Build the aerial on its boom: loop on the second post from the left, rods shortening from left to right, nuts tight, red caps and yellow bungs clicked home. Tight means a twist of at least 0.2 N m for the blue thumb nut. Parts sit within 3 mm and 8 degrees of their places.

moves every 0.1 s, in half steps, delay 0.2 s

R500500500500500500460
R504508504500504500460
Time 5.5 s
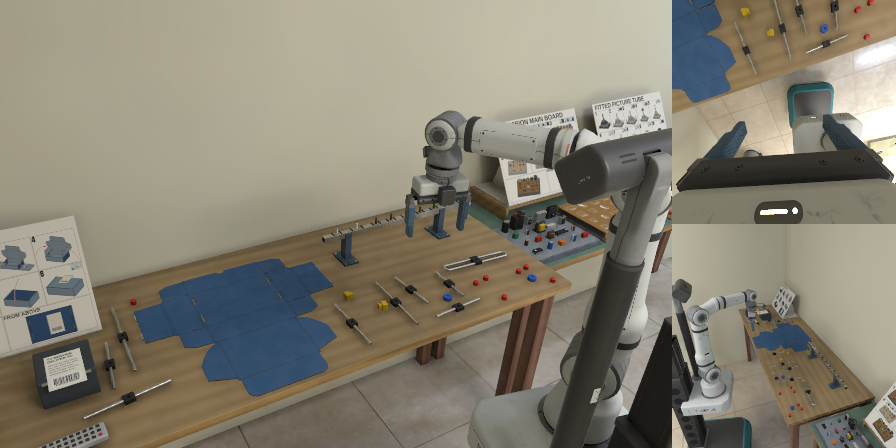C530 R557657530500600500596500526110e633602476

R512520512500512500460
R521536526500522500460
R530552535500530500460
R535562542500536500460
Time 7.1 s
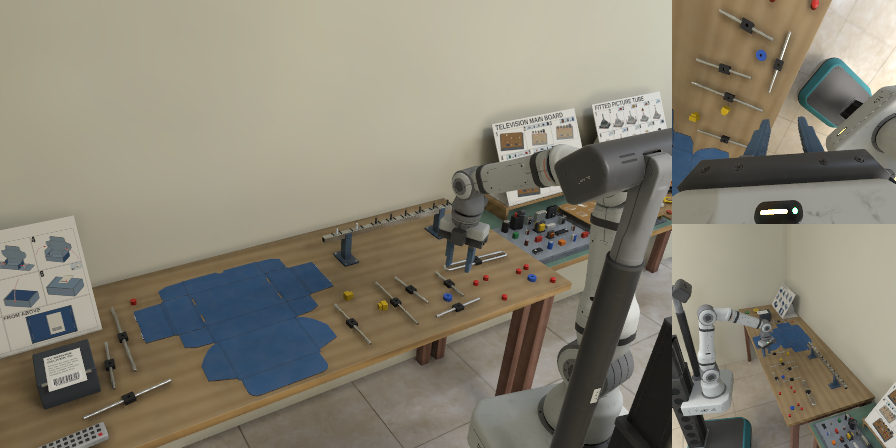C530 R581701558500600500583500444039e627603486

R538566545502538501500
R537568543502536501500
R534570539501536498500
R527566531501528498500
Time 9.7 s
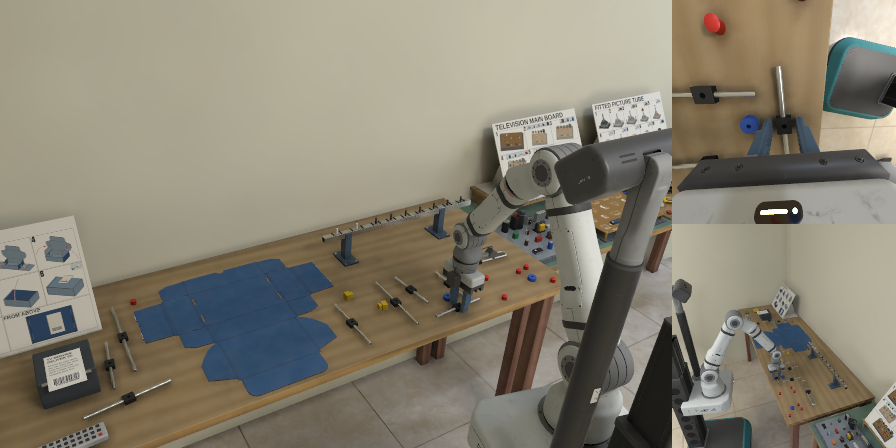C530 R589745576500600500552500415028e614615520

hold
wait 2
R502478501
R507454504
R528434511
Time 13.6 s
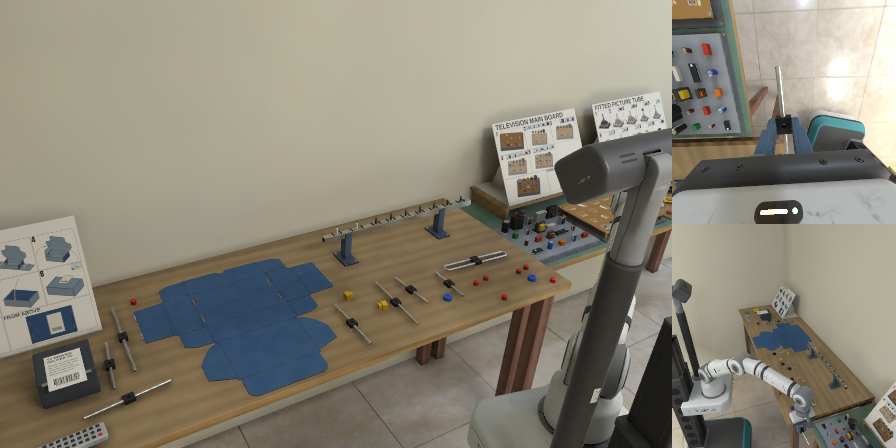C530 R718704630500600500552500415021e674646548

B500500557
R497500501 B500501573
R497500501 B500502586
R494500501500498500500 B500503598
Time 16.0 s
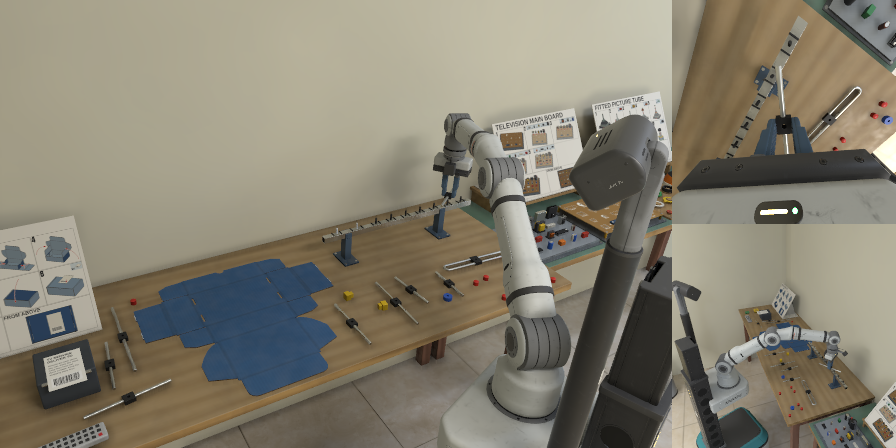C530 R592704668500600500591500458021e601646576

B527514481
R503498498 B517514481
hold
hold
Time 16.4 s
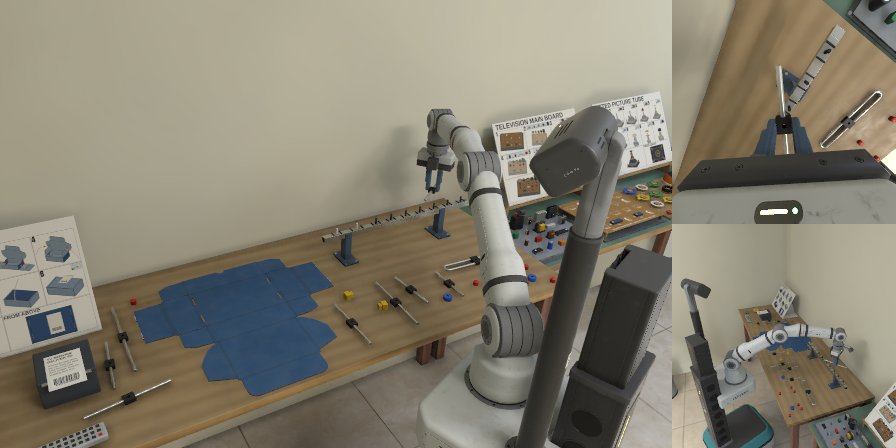C530 R582704677500600500591500458021e591646584

hold
hold
hold
hold
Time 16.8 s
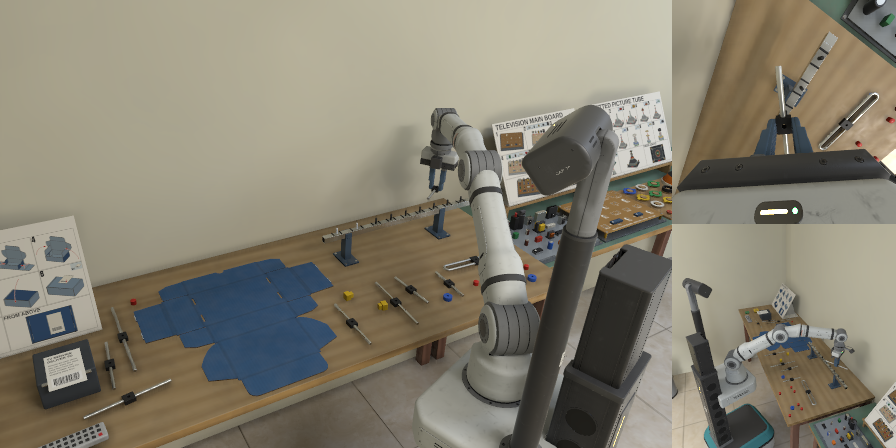C530 R586704678500600500590500456021e592646585

R500500500
hold
hold
B500500500
E491501
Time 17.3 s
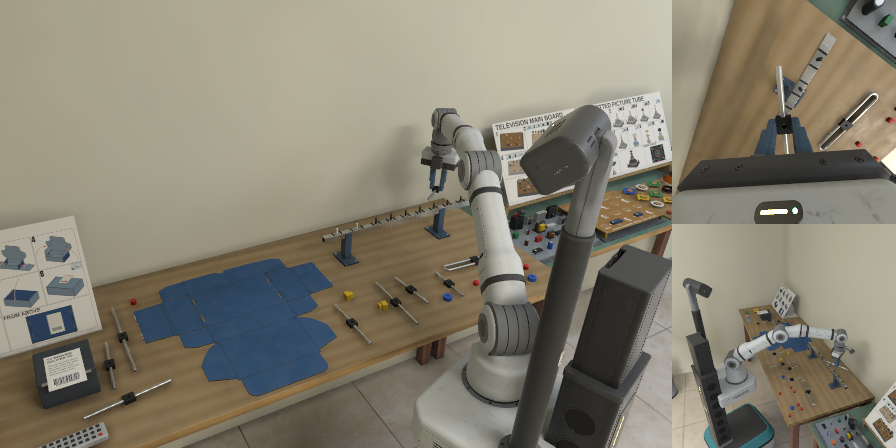C530 R586704678500600500589500455021e592646585

E468505
E435510
E400515
R500498500 E373519
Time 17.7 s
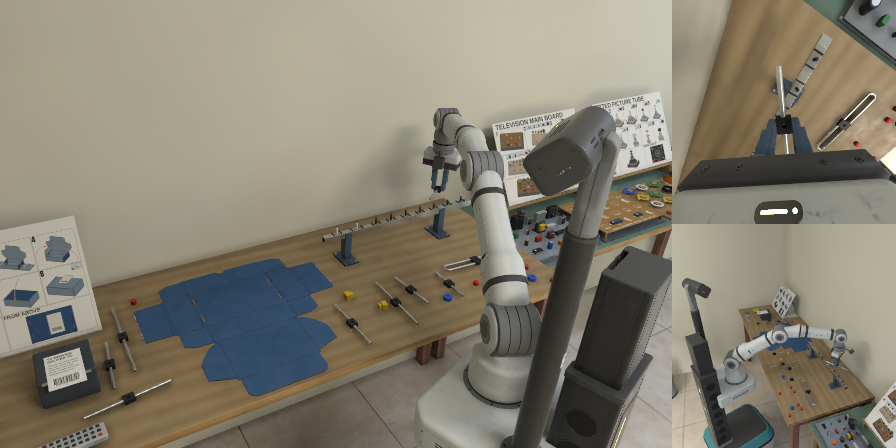C530 R587704677500600500589500455021e593646585

E358521
R498500499 E359521
E374519
E403515
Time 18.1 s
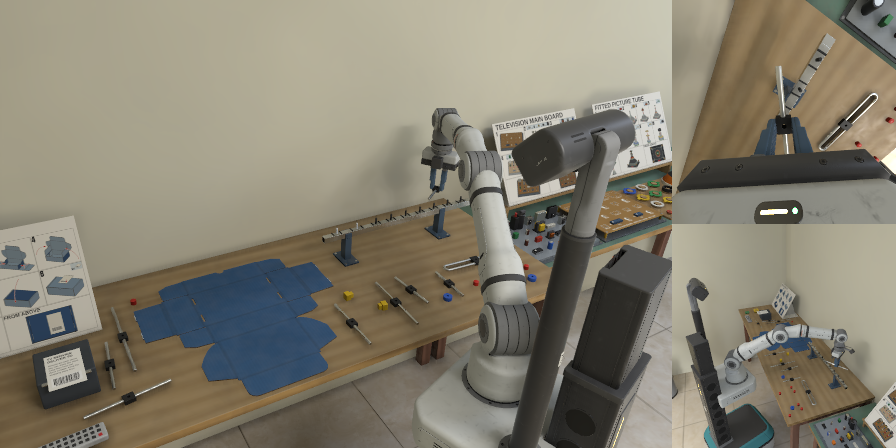C530 R586704678500600500589500455021e592646585

E440509
hold
hold
hold
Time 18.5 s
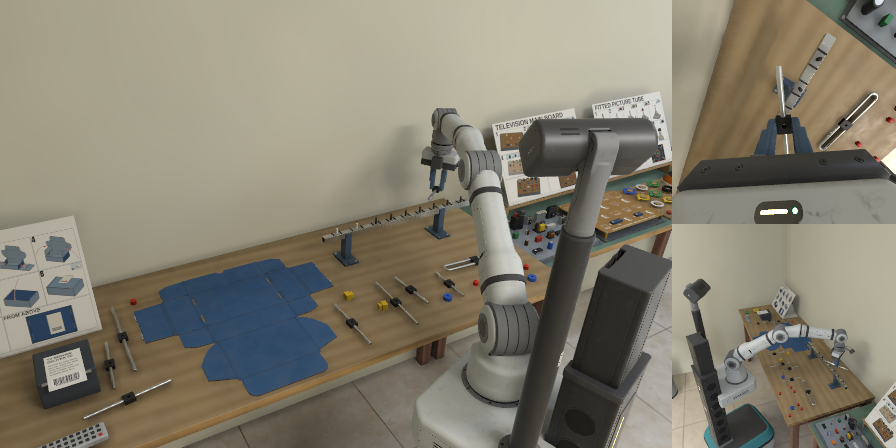C530 R586704678500600500589500455021e592646585

hold
hold
hold
R500500500500492500500
R498498500500482500500
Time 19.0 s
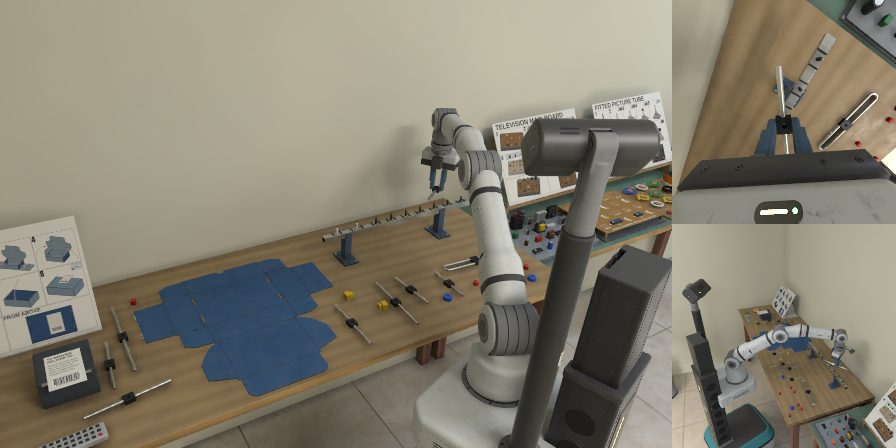C530 R586704678500600500589500455021e592646585

R498498498500474500500
R498498498500466500500
R500498498500462500500
R498496498500460500500
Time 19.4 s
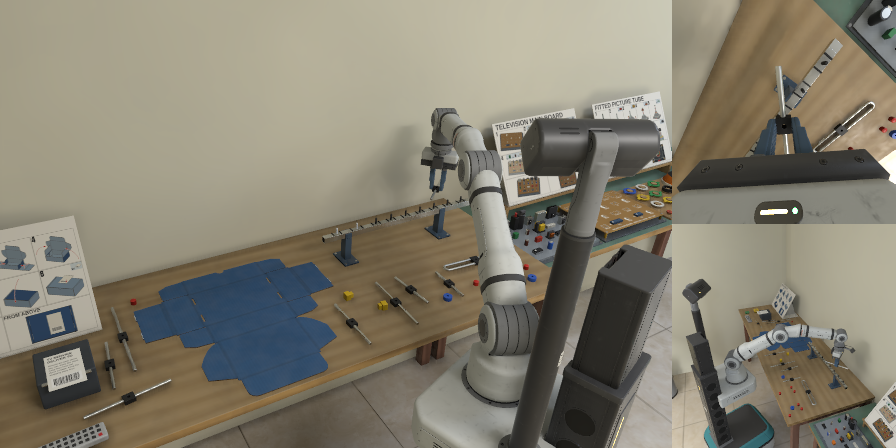C530 R586704678500600500595500468021e592646585

R498496498500460500500
R498496498502460500500
R500498498502460500500
R498496496500460500500
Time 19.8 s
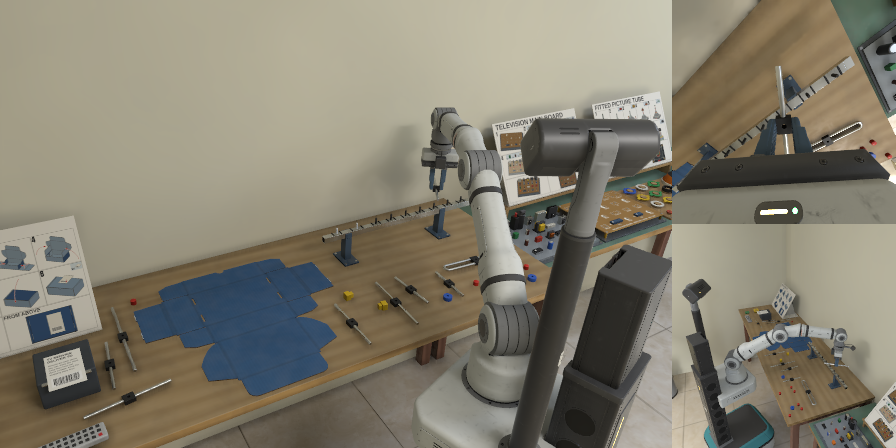C530 R586703677500600500600500496021e592645585

R498498498500460500500
R498498498500460500500
R500500498500462500500
R498504498500464500500
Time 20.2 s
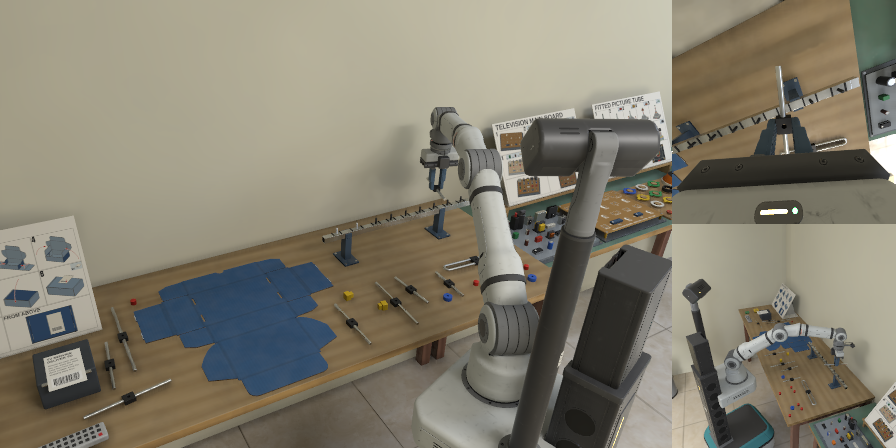C530 R585703677500600500597500524021e592644584

R498522498500472500500
R500538498500482500500
R500536498
R500524500
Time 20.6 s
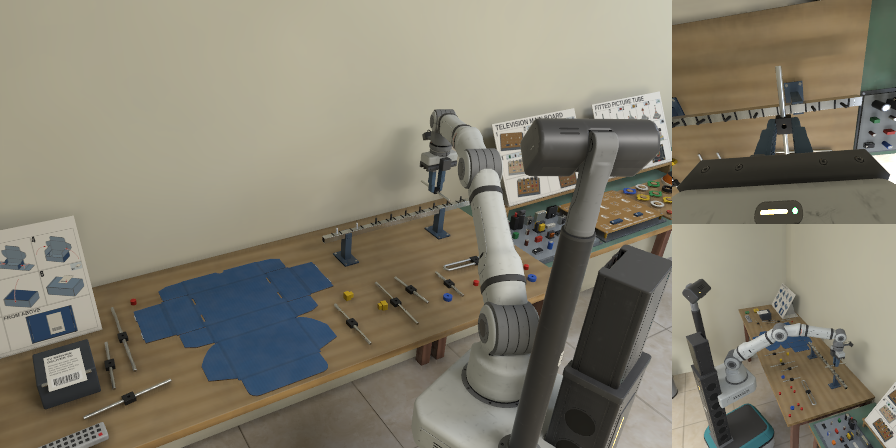C530 R585706676500600500589500546021e592644584

R500510500
R500506500
hold
hold
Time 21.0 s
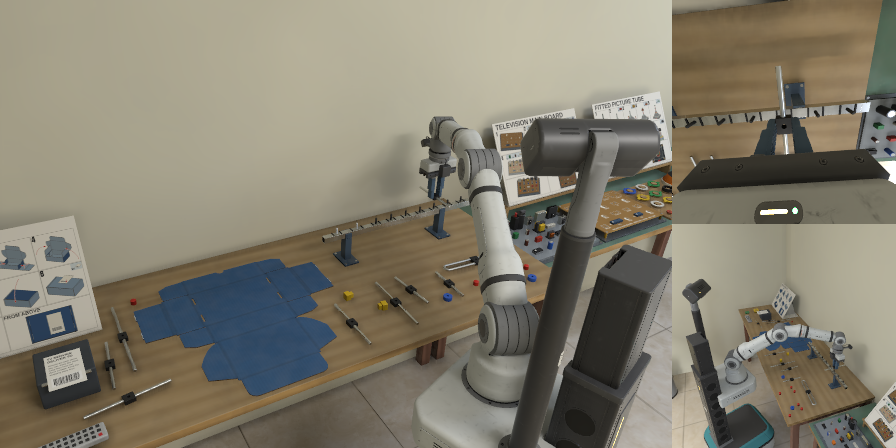C530 R585710677500600500588500547021e592644584

hold
R502508498500498500500
R502518496
R502518496
R502512500
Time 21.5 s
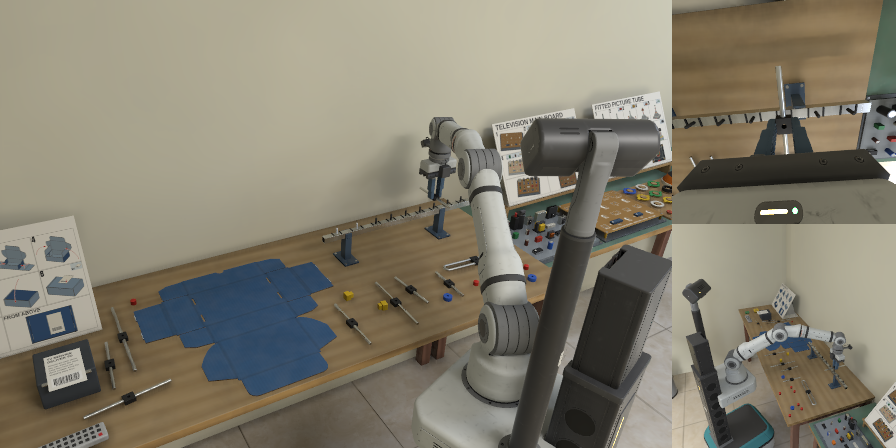C530 R585711676500600500588500548021e592644584

R500510500
R500514500
R500520500
R500522500
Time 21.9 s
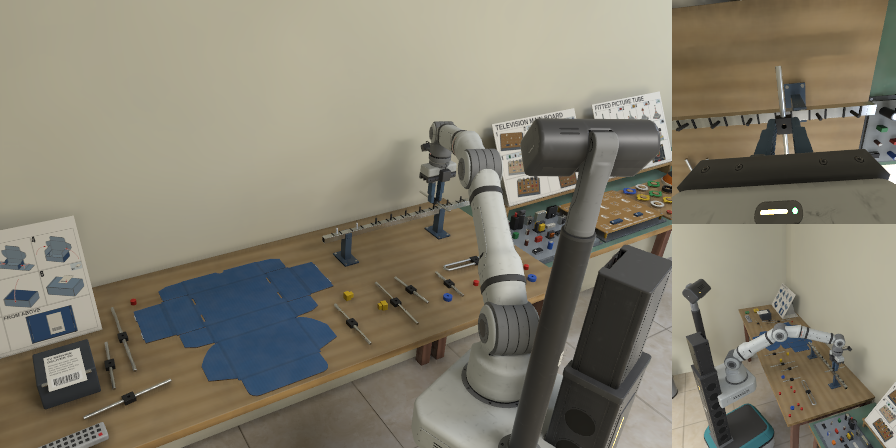C530 R585714676500600500588500548021e592644584

R500522500
R500516498
hold
hold
